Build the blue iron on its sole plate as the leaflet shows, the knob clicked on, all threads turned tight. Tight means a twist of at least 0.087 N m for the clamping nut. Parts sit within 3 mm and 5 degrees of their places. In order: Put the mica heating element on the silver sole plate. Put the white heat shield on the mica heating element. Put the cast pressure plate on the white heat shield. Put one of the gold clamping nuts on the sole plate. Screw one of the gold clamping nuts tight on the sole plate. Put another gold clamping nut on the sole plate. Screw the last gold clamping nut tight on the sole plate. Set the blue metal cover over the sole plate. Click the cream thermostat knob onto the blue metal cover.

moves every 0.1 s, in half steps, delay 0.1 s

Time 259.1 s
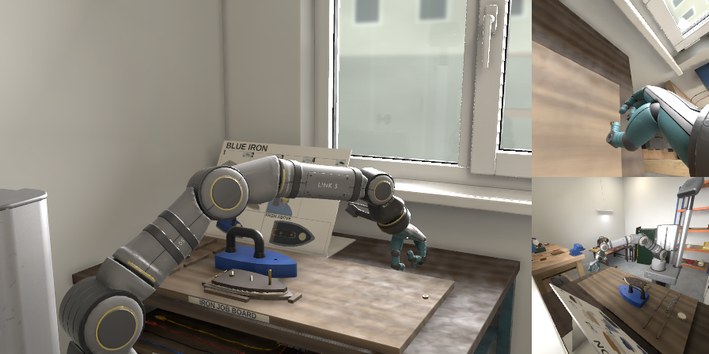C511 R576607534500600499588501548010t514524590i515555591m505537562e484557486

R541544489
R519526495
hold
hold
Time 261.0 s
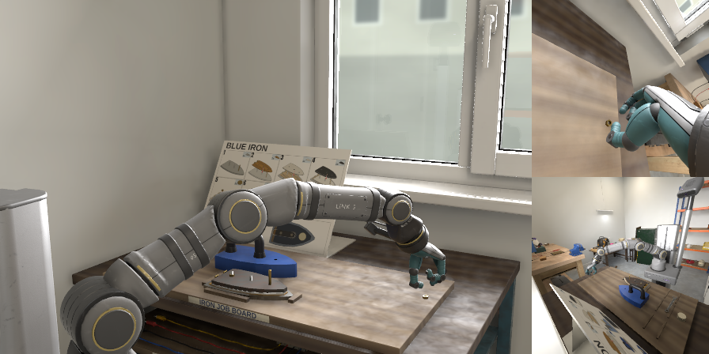C511 R581615533500600500591500541010t514524590i515555591m505537562e487563487

R498514499500518500500
R497514501500518500500
R498514499500516500500
R500514500500514500500
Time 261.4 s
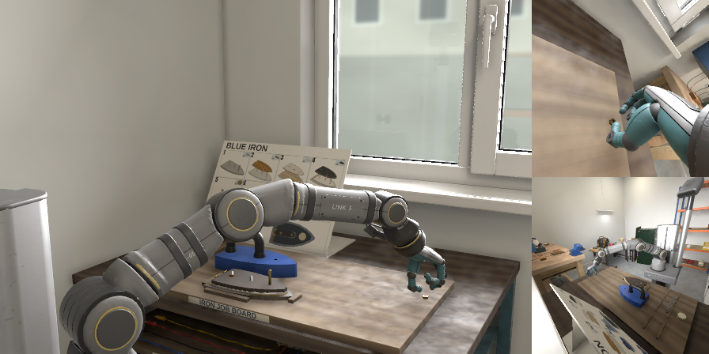C511 R581617533500600500595500532010t514524590i515555591m505537562e486564489

R500514500500510500500
R500514500500508500500
R500516500
R500516500
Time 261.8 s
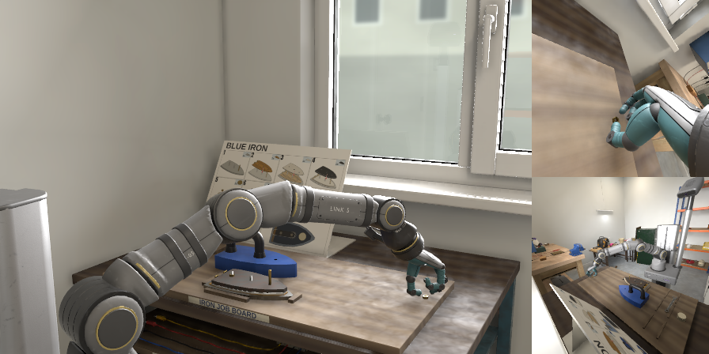C511 R581619533500600500596500527010t514524590i515555591m505537562e485564490

R500516500
R498514499
R500500500
R500498500i499501501
